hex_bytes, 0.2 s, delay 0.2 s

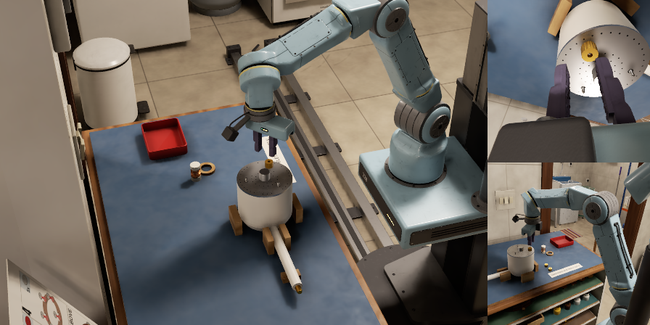R 4 1106 1438, 0 100 0, 84 0 -54, 26. Camera 2172, -2 62 78, 100 3 0

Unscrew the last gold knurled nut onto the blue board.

7F180B8017FC8038ABA4C
